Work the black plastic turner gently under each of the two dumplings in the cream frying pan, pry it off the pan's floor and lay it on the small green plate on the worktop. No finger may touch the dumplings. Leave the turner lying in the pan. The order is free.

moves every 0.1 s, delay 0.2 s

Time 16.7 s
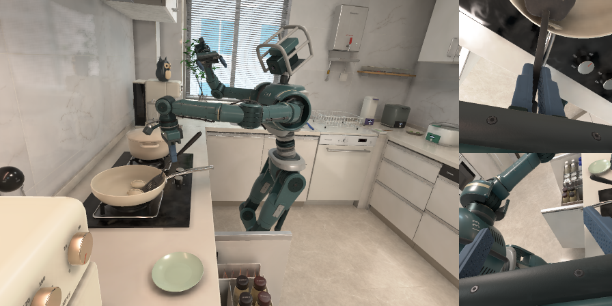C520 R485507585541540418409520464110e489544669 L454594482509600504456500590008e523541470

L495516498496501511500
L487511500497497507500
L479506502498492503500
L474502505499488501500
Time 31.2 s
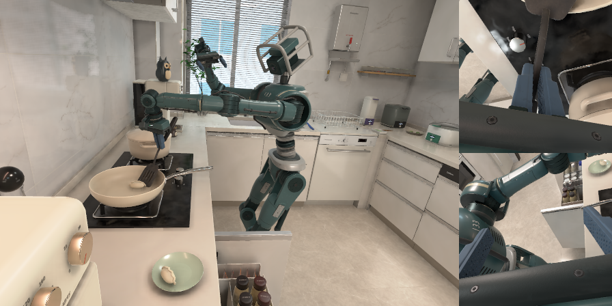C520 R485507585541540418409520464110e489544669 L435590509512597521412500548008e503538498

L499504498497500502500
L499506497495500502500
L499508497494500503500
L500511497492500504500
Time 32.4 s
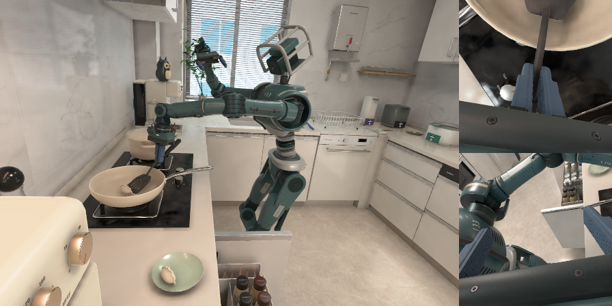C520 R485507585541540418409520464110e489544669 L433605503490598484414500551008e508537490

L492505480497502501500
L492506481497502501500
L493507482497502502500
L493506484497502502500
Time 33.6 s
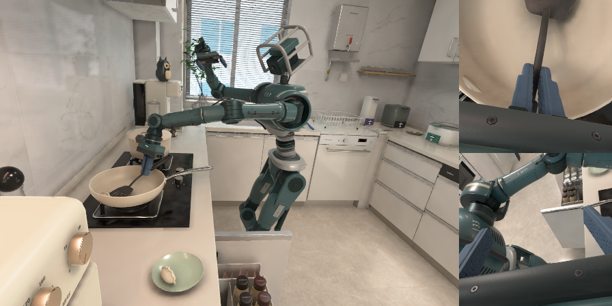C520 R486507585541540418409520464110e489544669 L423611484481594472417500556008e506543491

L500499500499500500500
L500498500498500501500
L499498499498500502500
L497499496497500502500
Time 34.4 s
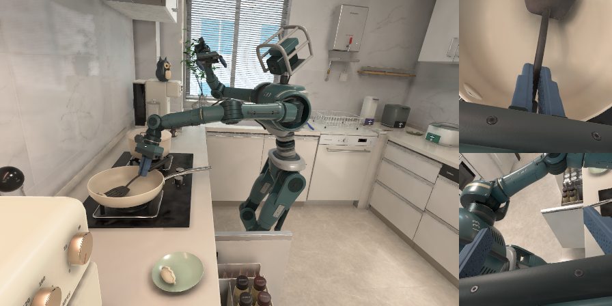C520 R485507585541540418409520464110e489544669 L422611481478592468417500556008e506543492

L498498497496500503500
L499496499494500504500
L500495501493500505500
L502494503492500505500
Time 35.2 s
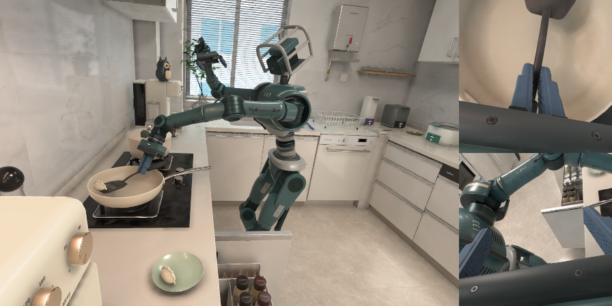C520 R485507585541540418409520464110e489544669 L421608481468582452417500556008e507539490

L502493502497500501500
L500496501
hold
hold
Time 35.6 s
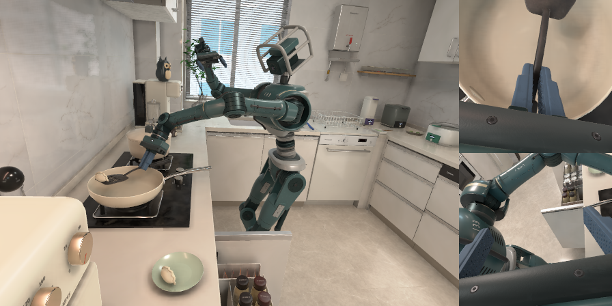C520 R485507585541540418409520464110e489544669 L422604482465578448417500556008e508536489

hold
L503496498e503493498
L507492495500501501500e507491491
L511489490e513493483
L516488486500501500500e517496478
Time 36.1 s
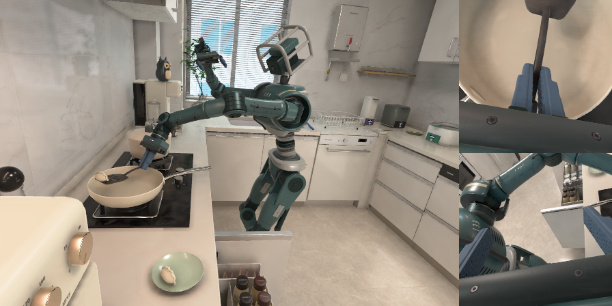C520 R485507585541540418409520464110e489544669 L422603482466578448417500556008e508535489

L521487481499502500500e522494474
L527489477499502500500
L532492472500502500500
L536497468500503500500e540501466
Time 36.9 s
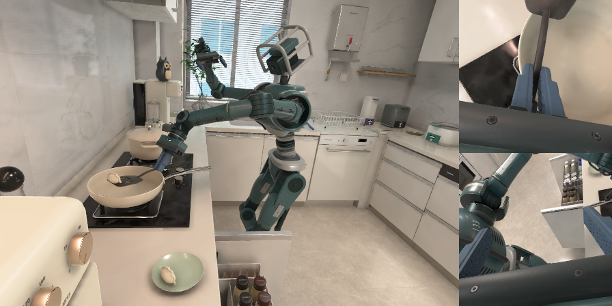C520 R485507585541540418409520464110e489544669 L444596462461577450421500561008e533532465

L538504467500503499500
L538506467500502499500
L538507466500502500500
L538508466500503500500
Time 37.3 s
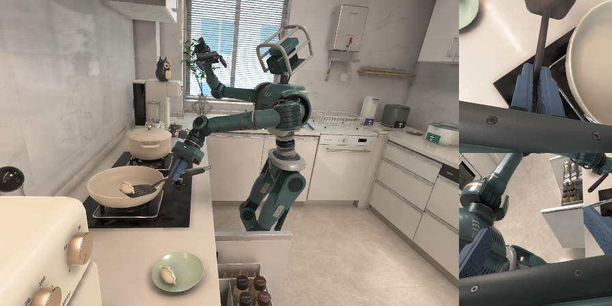C520 R485507585541540418409520464110e489544669 L461598448459578452424500565008e554537455

L537510467500503500500
L537511467500502500500
L537513467500502500500
L535513469500503500500
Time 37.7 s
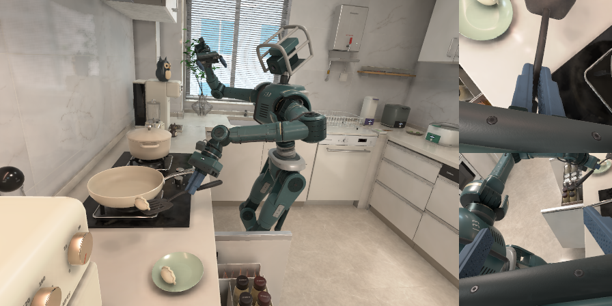C520 R485507585541540418409520464110e489544669 L478602433457578454427500568008e575545452

L532512472
L528512475500502499500
L522510480
L518508484500501500500
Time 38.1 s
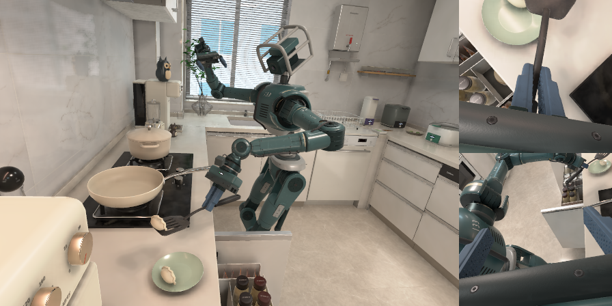C520 R485507585541540418409520464110e489544669 L493607419455578456429500571008e590550454

L513506489500501500500
L509504492
L503501496
L501500499
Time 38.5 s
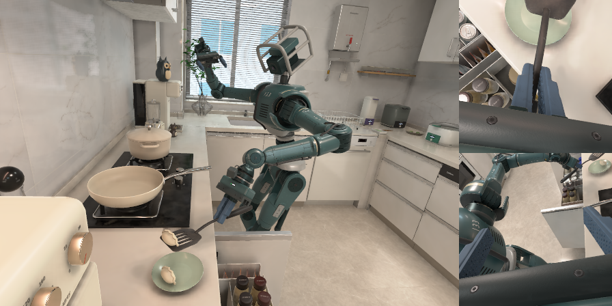C520 R485507585541540418409520464110e489544669 L501611412455579457431500573008e596552455

hold
hold
L505510505e505504502
L511520511e510506504
L516529515501501499500e510504504
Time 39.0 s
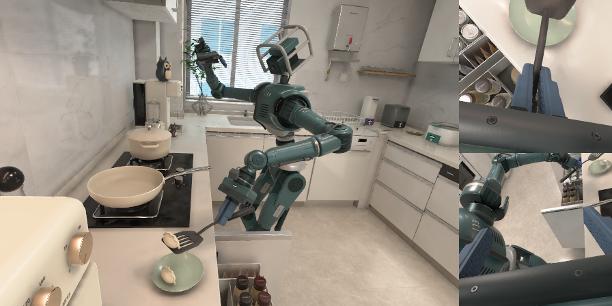C520 R485507585541540418409520464110e489544669 L502612411455579457431500573008e597552455

L518533517503501497500e507503503
L514527513505500495500e500500500
L507515507506500494500e491494496
L502506503506500493500e489490495
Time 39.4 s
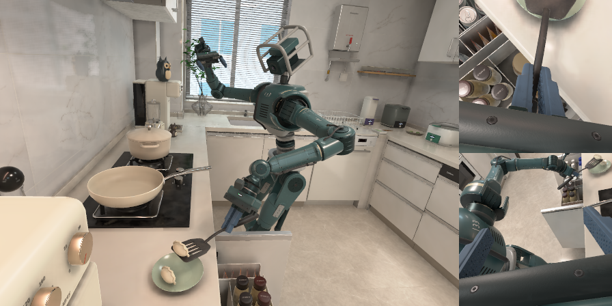C520 R485507585541540418409520464110e489544669 L509624416457580459432500573008e600554457

L500500501506500494500e487493495
L499496499506500494500
L499495498505500495500
L499495498504500495500
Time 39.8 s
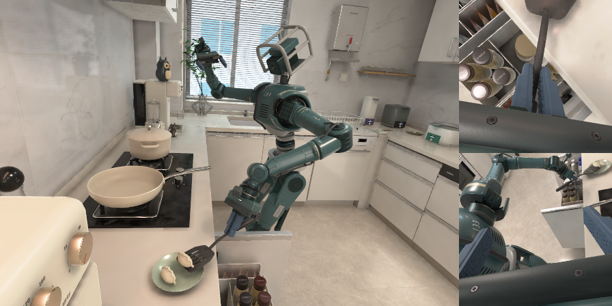C520 R485507585541540418409520464110e489544669 L510627418465588467432500573008e596551455

L498494499504500495500
L498493499504500496500
L498494498504500496500
L498494498504500496500
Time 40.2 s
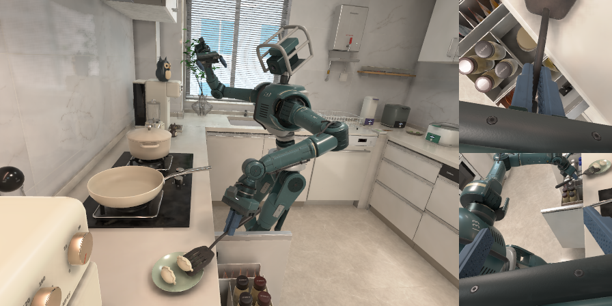C520 R485507585541540418409520464110e489544669 L510625418472592474432500573008e592550454

L498494498504500496500
L498495498503500496500
L498495498503500496500
L498495498504499496500
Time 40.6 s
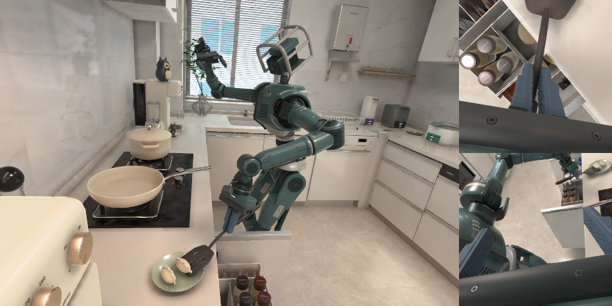C520 R485507585541540418409520464110e489544669 L509623417478595480432500573008e588549453

L498494498504499496500
L500493499504500495500
L501490500505500495500
L502486501506500494500
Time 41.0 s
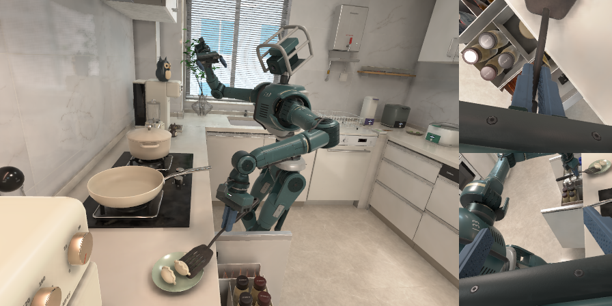C520 R485507585541540418409520464110e489544669 L508620416484598485432500573008e583548452

L503481502506500493500
L502477503506500493500
L502477503505500495500
L501485502503500497500
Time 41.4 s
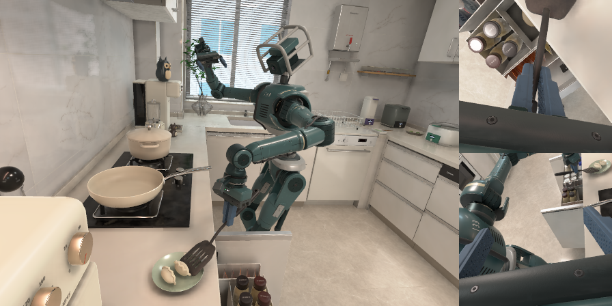C520 R485507585541540418409520464110e489544669 L509614416493600493432500573008e579546452

L501495500
hold
hold
hold
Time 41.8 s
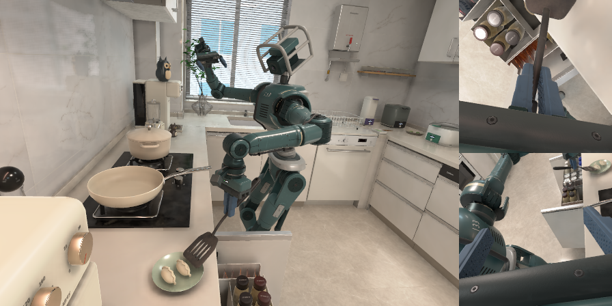C520 R485507585541540418409520464110e489544669 L509608417498600499432500573008e577545452

L500500500
L499493501
L497479503500501500500
L489469509499504501500
L478468519498508503500
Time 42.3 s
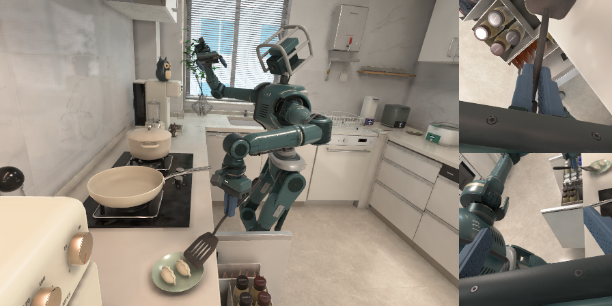C520 R485507585541540418409520464110e489544669 L509607417498600498432500573008e577545452

L469472526497512504500
L466478528497513504500
L464483529498514504500
L462488528498514505500
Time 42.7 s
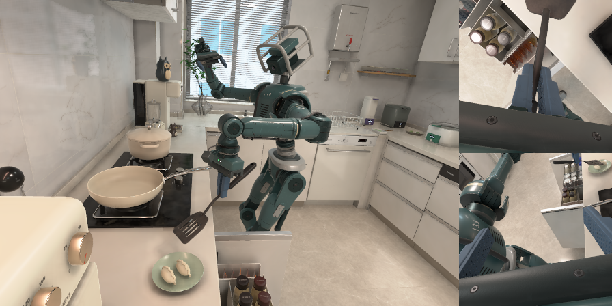C520 R485507585541540418409520464110e489544669 L501594425494600496441500580008e574544452

L460493527498514505500
L459496527499514505500e475488504
L458499526499514505500e473488505
L457502525499515506500
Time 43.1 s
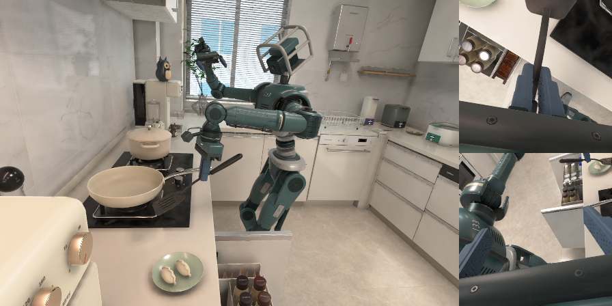C520 R485507585541540418409520464110e489544669 L484588437487599494459500591008e565541452

L456506526499515506500
L455505525499515506500
L454505524499514506500
L452505524499514506500
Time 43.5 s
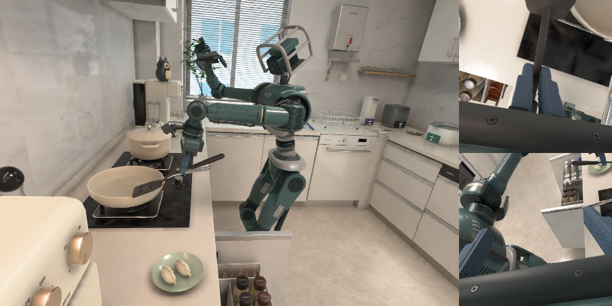C520 R485507585541540418409520464110e489544669 L465589449478597497480499598008e552537455

L452508523499514505500
L453513522499514505500
L461523518500511505500
L475533511500507503500
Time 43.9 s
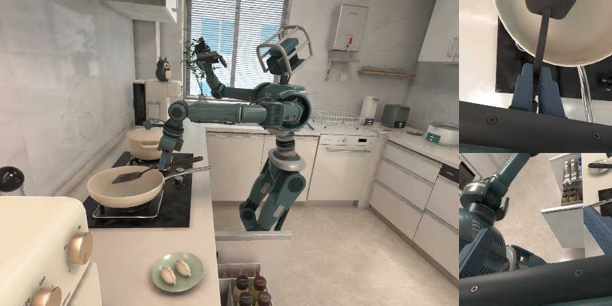C520 R485507585541540418409520464110e489544669 L445592459470595501502499600008e536537462

L487537505500503502500
L496534501500501501500
L500523500
L501510500
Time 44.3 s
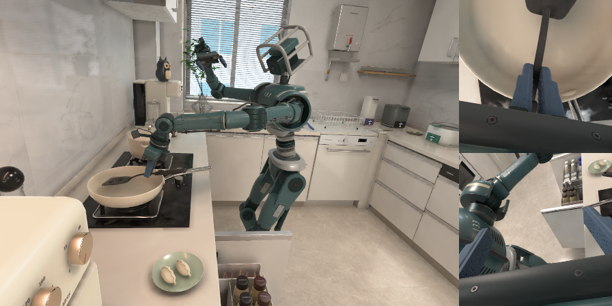C520 R485507585541540418409520464110e489544669 L432605465466594505514500599008e525544469

hold
hold
hold
L500500499
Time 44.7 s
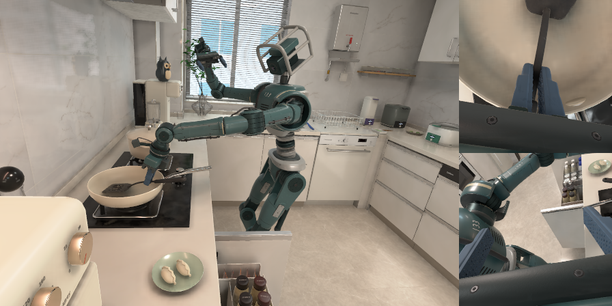C520 R485507585541540418409520464110e489544669 L432611465466594505515500599008e524547470

L500501499
L500502500
L500504500
L500504500
L500504500
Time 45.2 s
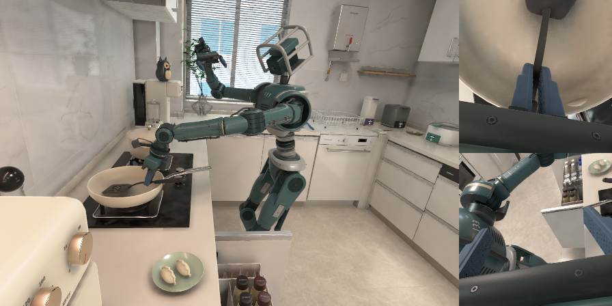C520 R485507585541540418409520464110e489544669 L432611465466594505515500599008e524547470

L500505500
L500500500500500500522
hold
hold
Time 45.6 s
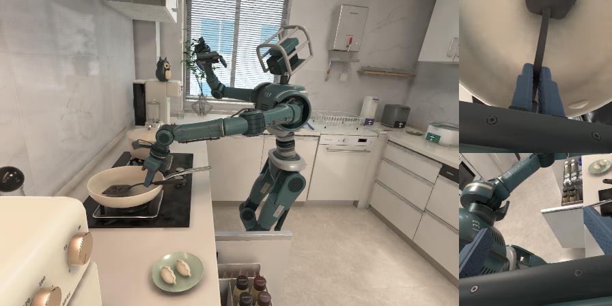C520 R486507585541540418409520464110e489544669 L432612465465594505515500599008e524548470

hold
hold
hold
L503489499
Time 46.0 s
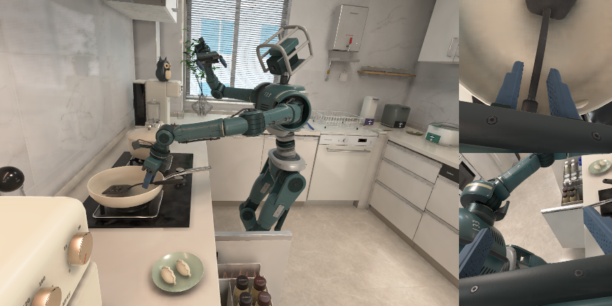C520 R485507585541540418409520464110e489544669 L432612465465593505515500599030e525547470

L507475499
L510462499
L512456499
L510460498
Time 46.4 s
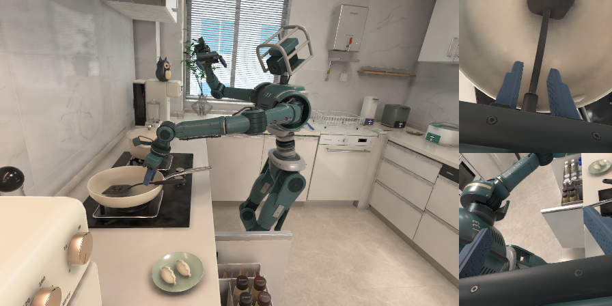C520 R485507585541540418409520464110e489544669 L433607465465593505514500599030e527545468

L508468498
L507471499
L507471499
L507469499
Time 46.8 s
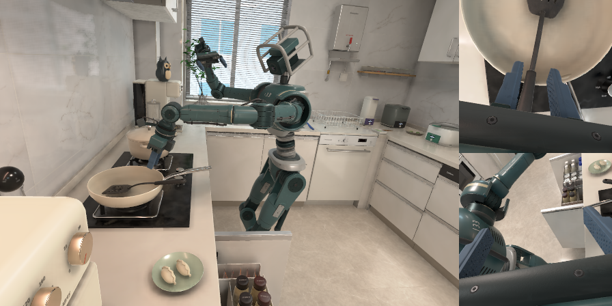C520 R485507585541540418409520464110e489544669 L438591464465593505514500599030e532538464

L507469499
L504480500
hold
hold
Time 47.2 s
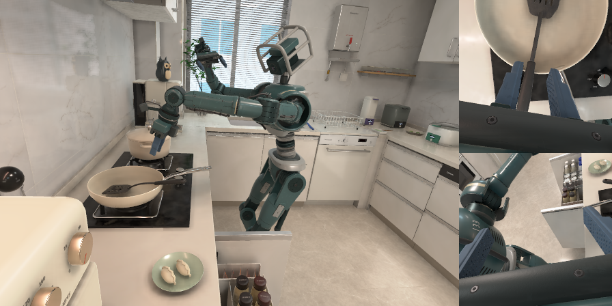C520 R485507585541540418409520464110e489544669 L441577464465593506515500599030e535534463

hold
hold
L500500500
hold
